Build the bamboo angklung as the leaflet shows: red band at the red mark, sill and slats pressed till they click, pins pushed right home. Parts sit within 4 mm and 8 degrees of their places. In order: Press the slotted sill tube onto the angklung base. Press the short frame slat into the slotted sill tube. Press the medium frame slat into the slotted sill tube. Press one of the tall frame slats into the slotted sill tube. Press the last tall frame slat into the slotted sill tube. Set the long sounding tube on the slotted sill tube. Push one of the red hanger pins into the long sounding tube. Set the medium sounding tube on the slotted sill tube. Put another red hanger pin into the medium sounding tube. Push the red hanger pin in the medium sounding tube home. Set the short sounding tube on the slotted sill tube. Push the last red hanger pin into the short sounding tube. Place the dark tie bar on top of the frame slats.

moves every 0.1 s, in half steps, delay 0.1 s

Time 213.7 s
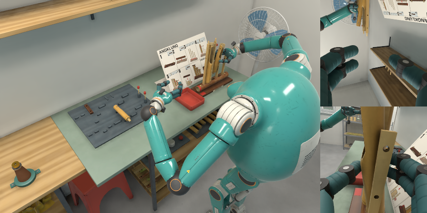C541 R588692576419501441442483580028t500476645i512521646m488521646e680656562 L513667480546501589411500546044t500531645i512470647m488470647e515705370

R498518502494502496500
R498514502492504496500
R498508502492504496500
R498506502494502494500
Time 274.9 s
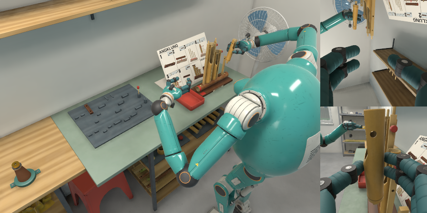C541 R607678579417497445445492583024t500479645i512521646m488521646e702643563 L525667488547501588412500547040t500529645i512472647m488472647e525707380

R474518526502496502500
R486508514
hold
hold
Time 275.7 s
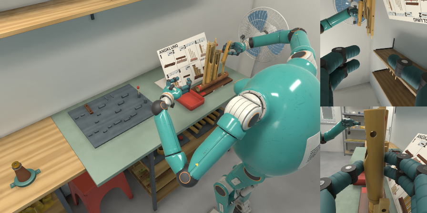C541 R603684584418496443443490582024t500479645i512521646m488521646e693650567 L525667488547501588412500547040t500529645i512472647m488472647e525707380

R490538500504498504500
R490542500504500502500
R492542502504502500500
R494536502504502500500
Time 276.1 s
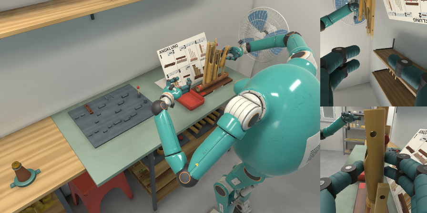C541 R601692584419496442443486581024t500479645i512521646m488521646e689656568 L524667488547501588412500547040t500529645i512472647m488472647e525707380

R496526500502502500500
R498514500502502498500
hold
hold
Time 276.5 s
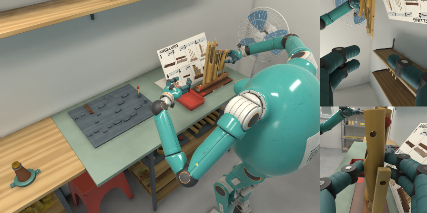C541 R600697584418498443444485581024t500479645i512521646m488521646e687659568 L525667488547501588412500547040t500529645i512472647m488472647e525707380

R500510502498502498500
R498522502498504498500
R498524500498504496500
R498520500498504494500
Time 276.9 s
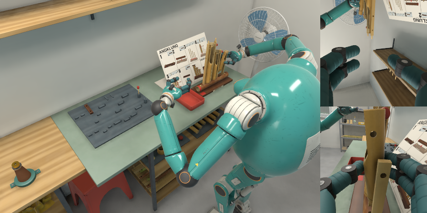C541 R600700585417498444445487582024t500479645i512521646m488521646e687660568 L525667488547501588412500547040t500529645i512472647m488472647e525707380

R498514502498504494500
R496510502496502492500
R496506502496502492500
R496506502498502492500
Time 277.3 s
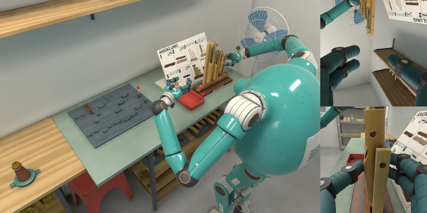C541 R599703585416502446446492584024t500479645i512521646m488521646e687660568 L525667488547501588412500547040t500529645i512472647m488472647e525707380

R498506502498502490500
R498506502496502490500
R498506502496502492500
R496506502498500492500
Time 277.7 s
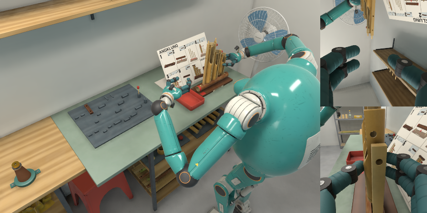C541 R599704585415506448447497585024t500479645i512521646m488521646e687659568 L525667488547501588412500547040t500529645i512472647m488472647e525707380

R498512502498500494500
R498516500
R500514500
hold
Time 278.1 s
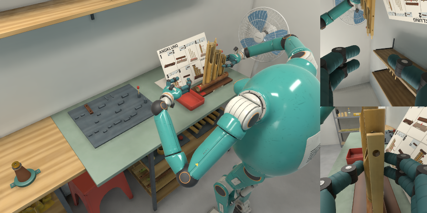C541 R598707586415508448447500585024t500479645i512521646m488521646e686660568 L525667488547501588412500547040t500529645i512472647m488472647e525707380

hold
hold
R500504500
R500510500
R500514500
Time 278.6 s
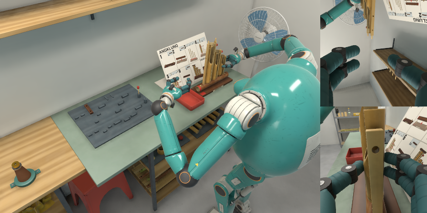C541 R598708586415508448447500585024t500479645i512521646m488521646e686660568 L525667488547501588412500547040t500529645i512472647m488472647e525707380

R500512500
R500512500
R500512500
R500508500
